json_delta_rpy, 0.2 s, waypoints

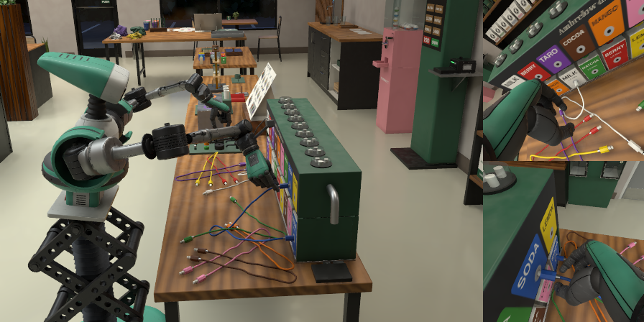R 649 -136 201, 56 10 -82, -10 -98 -19, 10, tips 13 30 123, 15 64 126, 6 46 63, -10 43 56, -22 42 51. L 476 328 262, 0 -1 -100, -99 -17 0, 13, tips 15 -27 124, 15 -67 126, 6 -43 74, -10 -41 66, -22 -40 59. Base. Camera 458 -1655 875, 5 93 -36, 100 -6 -2

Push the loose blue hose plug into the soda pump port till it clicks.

{"right": {"position": {"x": -0.6, "y": -0.5, "z": -0.4}, "rotation": {"roll": 0.0, "pitch": 0.1, "yaw": 0.0}, "grip": 0.11, "thumb": {"thumb_x": 2.0, "thumb_y": -1.0, "thumb_z": 1.0}, "index": {"index_x": -0.5, "index_y": -0.3, "index_z": 0.3}, "middle": {"middle_x": 0.0, "middle_y": -2.0, "middle_z": 8.0}, "ring": {"ring_x": 0.0, "ring_y": -2.0, "ring_z": 7.0}, "little": {"little_x": 0.0, "little_y": -1.0, "little_z": 3.0}}, "left": {"position": {"x": 0.1, "y": 0.3, "z": -0.1}, "thumb": {"thumb_x": -0.1, "thumb_y": -0.1, "thumb_z": 0.0}, "index": {"index_x": -0.1, "index_y": 0.3, "index_z": 0.0}, "middle": {"middle_x": -0.1, "middle_y": -0.2, "middle_z": -0.4}, "ring": {"ring_x": 0.0, "ring_y": 0.0, "ring_z": 0.1}, "little": {"little_x": 0.5, "little_y": -0.2, "little_z": -0.4}}, "base": {"forward": -0.1, "left": 0.1, "turn_left": 0.0}}
